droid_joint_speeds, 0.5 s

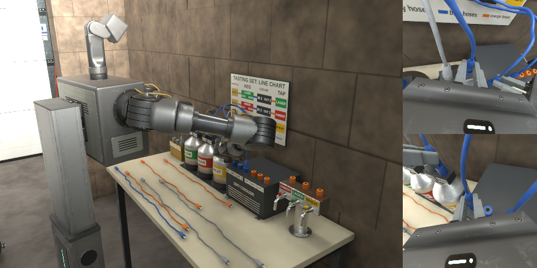R joints 76 44 -115 113 6 -45 89, 600 -161 206, 77 38 -52, 44 -90 0, 15. L joints 80 12 -100 93 -24 -46 110, 651 -68 267, 73 -45 -52, -52 -85 1, 15. Torso joints 852. Base. Camera -466 -1131 785, 63 71 -30, 74 -67 -2

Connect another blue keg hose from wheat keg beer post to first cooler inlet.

[0.04, 0.00, -0.04, 0.02, 0.00, -0.01, 0.03, 1.00, 0.02, 0.00, -0.02, 0.01, -0.01, -0.01, 0.03, 1.00, -0.003, 0.000, 0.000, 0.000]
